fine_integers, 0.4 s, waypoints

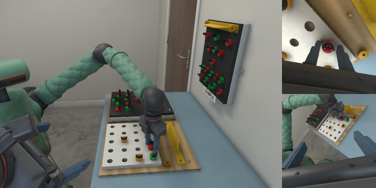R 493 -568 310, 43 81 -40, 73 -57 -37, 110. L 728 -259 44, 0 0 -100, 57 -82 0, 37. Base. Camera 617 -887 561, 9 91 -41, 99 -10 1
49333,-56766,30965,-20259,-6985,-10215,11000,72825,-25868,4408,30002,9318,32,3722,0,0,0

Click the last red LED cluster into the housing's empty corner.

49234,-56760,31036,-20253,-6983,-10220,11000,72712,-25844,3873,29965,9278,73,3722,1,0,0
